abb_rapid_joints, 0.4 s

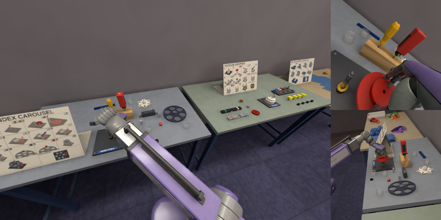R joints -48 106 59 -25 -78 43, 506 413 103, 0 0 -100, 100 7 0, 49, tips 15 14 122, 24 82 123, 6 73 122, -8 28 65, -17 31 57. Torso joints 507. Base. Camera 39 166 644, 74 -6 -67, -8 -100 0
MoveAbsJ [-48.4,105.8,59.3,-25.4,-78.3,43.4], vmax, fine, tool0;
g_MoveTo 49.0;
Set_thumb [15.5,13.8,122.2];
Set_index [23.9,82.4,123.3];
Set_middle [6.3,73.3,122.3];
Set_ring [-8.0,28.2,64.5];
Set_little [-16.8,30.6,56.5];
Set_torso [507.2];
Set_base [0.0,0.0,0.0];

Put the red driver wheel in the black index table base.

MoveAbsJ [-48.5,104.9,57.5,-25.7,-77.8,43.8], vmax, fine, tool0;
g_MoveTo 34.1;
Set_thumb [16.5,22.7,120.2];
Set_index [22.3,69.7,122.8];
Set_middle [6.2,72.7,122.2];
Set_ring [-8.2,28.4,63.2];
Set_little [-15.6,30.8,58.2];
Set_base [0.0,-0.1,0.0];
